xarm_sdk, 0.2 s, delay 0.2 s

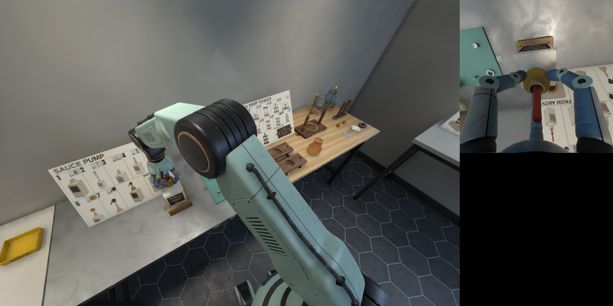R 498 312 196, -1 0 -100, 43 90 0, 39, tips 0 -27 146, 25 14 146, -23 14 146. Base. Camera 47 185 795, 64 -21 -74, -31 -95 0
arm.set_servo_cartesian([498.4, 312.5, 196.0, -179.8, -0.3, 154.6])
arm.set_gripper_position(232)
arm.move_thumb(0.0, -26.8, 145.9)
arm.move_index(24.6, 13.6, 145.6)
arm.move_middle(-23.5, 13.9, 145.8)
base.move(0.0, 0.0, 0.0)

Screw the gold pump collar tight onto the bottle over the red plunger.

arm.set_servo_cartesian([498.4, 313.1, 195.1, -179.4, 0.2, 98.7])
arm.set_gripper_position(143)
arm.move_thumb(0.0, -10.9, 139.4)
arm.move_index(5.6, 3.9, 137.1)
arm.move_middle(-5.3, 1.3, 136.8)
base.move(-0.1, 0.0, 0.0)
